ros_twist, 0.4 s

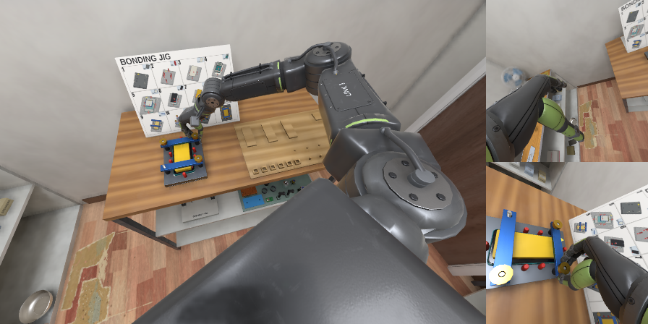R 566 -169 74, 0 0 -100, 81 58 0, 22, tips 15 27 125, 24 64 127, 6 65 127, -10 41 66, -21 39 60. L 403 371 476, 0 0 -100, -100 0 0, 96, tips 15 12 123, 21 -106 124, 4 -106 125, -13 -107 122, -28 -104 102. Base. Head -37 56. Camera 80 -41 583, 44 -33 -83, -60 -80 0

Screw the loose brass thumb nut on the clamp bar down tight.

right_twist: {linear: {x: -0.001, y: 0.000, z: 0.000}, angular: {x: 0.00, y: 0.00, z: -0.01}}
right_gripper: {position: 0.005}
right_thumb: {thumb_x: 0.008, thumb_y: 0.066, thumb_z: -0.028}
right_index: {index_x: -0.005, index_y: -0.026, index_z: -0.013}
right_middle: {middle_x: -0.002, middle_y: -0.027, middle_z: -0.016}
right_ring: {ring_x: 0.000, ring_y: 0.000, ring_z: -0.009}
right_little: {little_x: 0.002, little_y: 0.000, little_z: -0.010}
left_twist: {linear: {x: -0.001, y: 0.000, z: 0.000}, angular: {x: 0.00, y: 0.00, z: 0.00}}
left_gripper: {position: 0.096}
left_thumb: {thumb_x: 0.000, thumb_y: 0.000, thumb_z: 0.000}
left_index: {index_x: 0.000, index_y: 0.000, index_z: 0.000}
left_middle: {middle_x: 0.000, middle_y: 0.000, middle_z: 0.000}
left_ring: {ring_x: 0.000, ring_y: 0.000, ring_z: 0.000}
left_little: {little_x: 0.000, little_y: 0.000, little_z: 0.000}
cmd_vel: {linear: {x: 0.000, y: 0.000}, angular: {z: 0.000}}
head: {pan: 0.00, tilt: 0.00}
